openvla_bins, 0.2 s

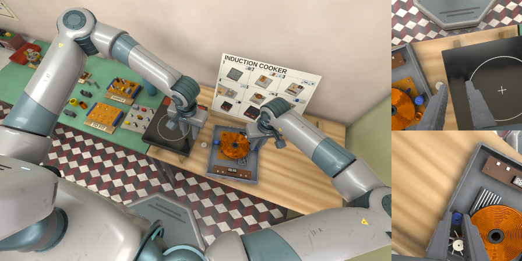R 250 68 830, 3 49 87, -99 12 -3, 19. L -23 14 791, 3 48 88, -92 -33 21, 33. Base. Camera 828, -3 -48 -87

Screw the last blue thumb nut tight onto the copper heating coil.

128 128 128 131 167 198 20 128 128 128 128 128 128 66 128 128 128
